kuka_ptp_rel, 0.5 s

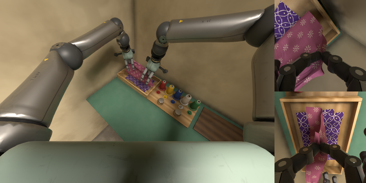R joints 110 23 -116 94 -63 9 19, 598 -95 976, 18 7 -98, -79 61 -10, 0, tips 0 -10 144, 23 77 145, 0 5 145, -23 77 145. L joints 87 9 -83 48 -71 -14 -51, 762 59 965, 37 -11 -92, 93 8 36, 0, tips 0 10 143, 23 -78 145, 0 -5 145, -23 -78 145. Torso joints 739. Base. Head 0 56. Camera 125 0 1456, 56 0 -83, 0 -100 0

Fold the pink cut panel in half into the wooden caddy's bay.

R: PTP_REL {A1 0.45, A2 0.20, A3 0.19, A4 0.81, A5 -0.13, A6 -0.54, A7 0.14}
R: GRIP(0.4)
L: PTP_REL {A1 0.33, A2 0.14, A3 -0.23, A4 0.74, A5 -0.22, A6 -0.30, A7 -0.46}
